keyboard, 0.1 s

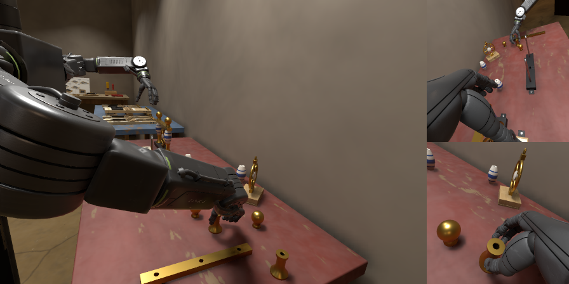R 34 350 507, -33 90 29, 65 0 76, 30, tips 12 21 105, 20 63 105, 3 63 105, -9 34 55, -18 32 50. L -322 109 1048, -15 95 -26, -86 0 51, 81, tips 13 10 103, 18 -89 104, 3 -90 105, -11 -90 102, -24 -88 86. Camera 386, 2 27 96, 100 -7 0

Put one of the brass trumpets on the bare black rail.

R> x11 index 0 -1 -1 middle 0 -2 -1
